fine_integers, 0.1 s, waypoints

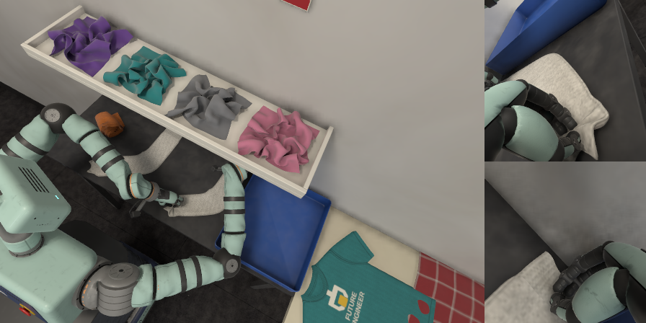R 676 -325 813, 0 0 -100, 100 0 0, 4, tips 14 36 99, 18 49 102, 4 56 103. L 419 -173 813, 0 -1 -100, -55 83 0, 4, tips 14 -36 100, 18 -50 103, 4 -55 103. Base. Camera 230 -444 1776, 45 12 -89, 46 -88 12
67576,-32473,81335,22182,22203,18,415,1422,3580,9943,1774,4904,10232,356,5606,10308,41893,-17330,81296,9071,-30038,73,405,1424,-3600,9995,1776,-5030,10254,364,-5501,10325,0,0,0

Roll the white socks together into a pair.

67581,-32553,81192,22212,22242,30,0,1319,3165,10198,1719,5056,10383,356,5507,10412,41988,-17559,81352,9214,-30039,46,4,1420,-3976,9905,1677,-4544,10211,364,-5113,10305,1,-4,-2
